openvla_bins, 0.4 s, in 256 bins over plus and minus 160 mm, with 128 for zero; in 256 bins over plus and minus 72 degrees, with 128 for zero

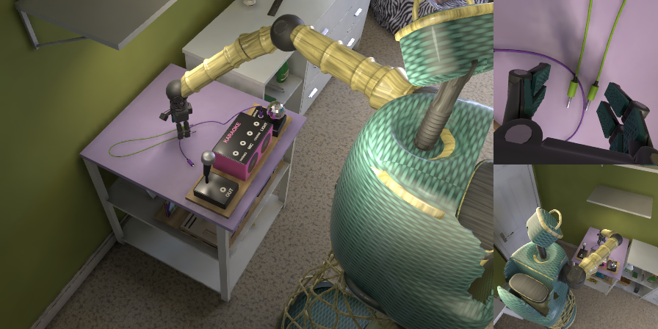R -273 -155 1920, -7 51 86, -34 -82 46, 78. Base. Camera 1496, 2 -61 -79

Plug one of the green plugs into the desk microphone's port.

130 127 131 128 128 128 178 128 128 128
